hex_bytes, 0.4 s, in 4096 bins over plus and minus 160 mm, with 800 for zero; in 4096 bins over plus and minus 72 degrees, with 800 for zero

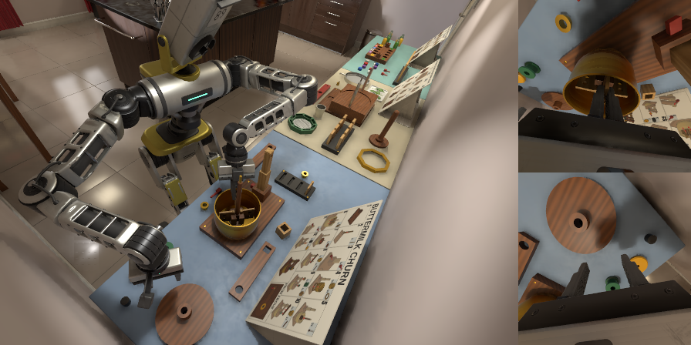R -168 699 221, 0 100 0, -95 0 -31, 58. L 3 666 484, 7 93 -36, 98 0 19, 5. Base. Camera 1581, 9 74 66, 99 -12 0

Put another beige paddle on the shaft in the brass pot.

800800800800800800782829804869800800800FFF800800800
